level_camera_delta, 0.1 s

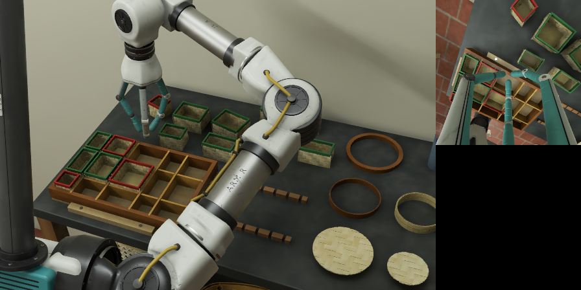R -196 842 1017, -6 100 2, 92 7 -39, 15, tips 0 -14 199, 12 7 199, -12 7 199. Base. Camera 920, -3 66 75, 100 4 0

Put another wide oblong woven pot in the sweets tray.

R560500545500501496500t500500500i500500500m500500500 B500500500
